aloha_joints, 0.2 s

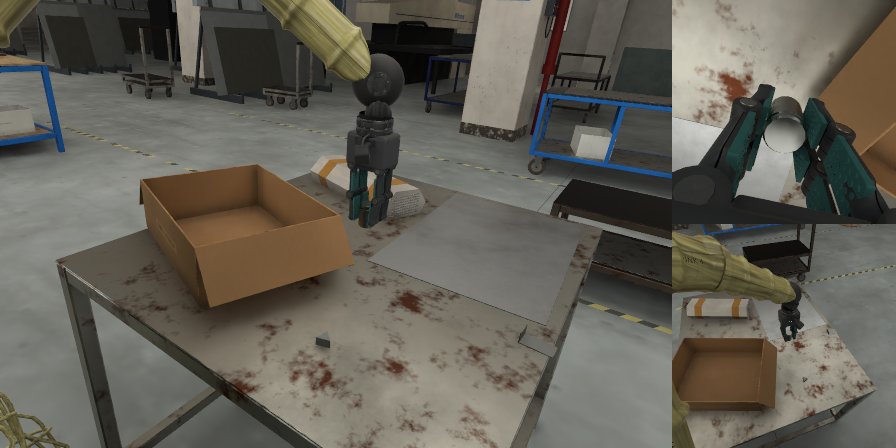R joints 137 -4 -41 103 -142 51 123, 677 -528 993, 1 -1 -100, 0 100 -1, 29. Torso joints 588. Camera 23 -912 1304, 75 52 -41, 59 -80 5
[2.399, -0.076, -0.719, 1.792, -2.474, 0.885, 2.149, 0.26, 0.588]

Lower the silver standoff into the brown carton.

[2.431, -0.155, -0.685, 1.845, -2.451, 0.897, 2.187, 0.01, 0.589]
